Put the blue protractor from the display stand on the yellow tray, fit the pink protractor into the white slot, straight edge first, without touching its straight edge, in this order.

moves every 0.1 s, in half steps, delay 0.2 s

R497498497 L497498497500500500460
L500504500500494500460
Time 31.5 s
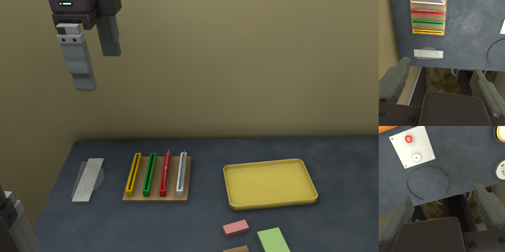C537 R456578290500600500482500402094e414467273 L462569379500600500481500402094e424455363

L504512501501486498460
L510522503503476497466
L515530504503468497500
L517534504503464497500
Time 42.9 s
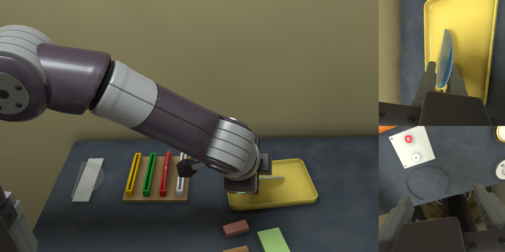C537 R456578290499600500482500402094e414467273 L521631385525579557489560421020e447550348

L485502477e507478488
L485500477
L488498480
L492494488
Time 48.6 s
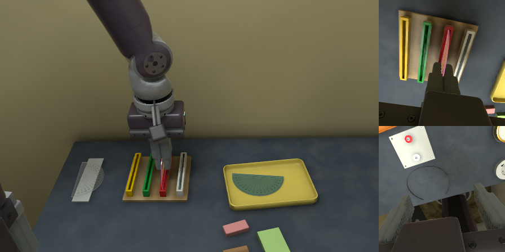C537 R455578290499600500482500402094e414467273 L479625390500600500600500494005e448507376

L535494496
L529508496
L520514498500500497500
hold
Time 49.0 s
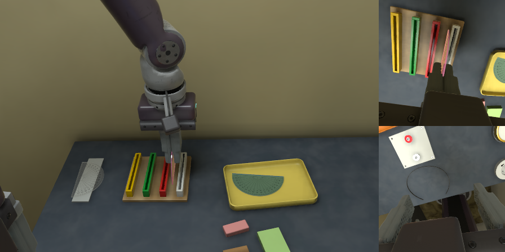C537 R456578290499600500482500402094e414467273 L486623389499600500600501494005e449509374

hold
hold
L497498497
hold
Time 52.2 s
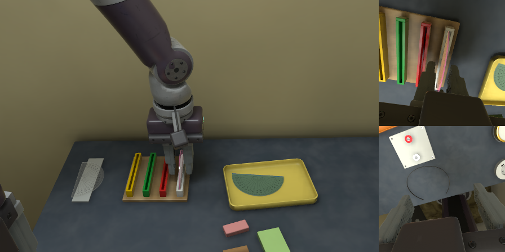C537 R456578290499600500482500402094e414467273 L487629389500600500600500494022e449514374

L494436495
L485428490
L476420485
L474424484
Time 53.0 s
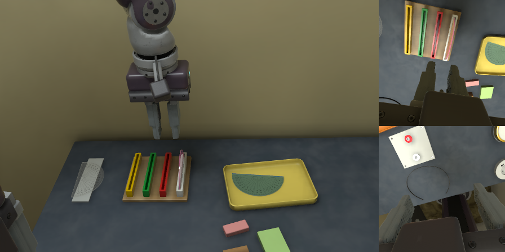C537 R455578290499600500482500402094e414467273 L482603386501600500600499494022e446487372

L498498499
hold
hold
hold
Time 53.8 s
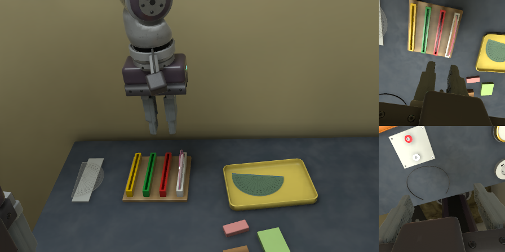C537 R455578290499600500482500402094e414467273 L482602386500600500600500494022e446487372

hold
hold
hold
hold
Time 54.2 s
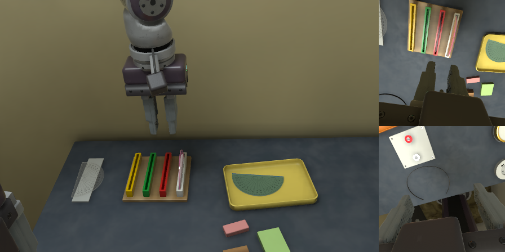C537 R456578290499600500482500402094e414467273 L482602386500600500600500494022e446487372

done
